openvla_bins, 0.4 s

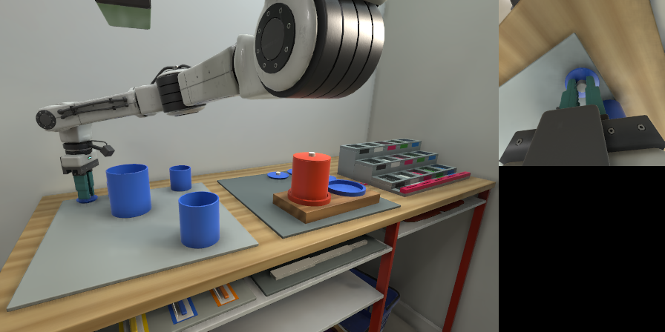R -480 80 760, -1 96 27, -7 -27 96, 15. Base. Camera 316, 2 -96 -26

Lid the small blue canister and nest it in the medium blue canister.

130 91 118 128 128 128 1 128 128 128
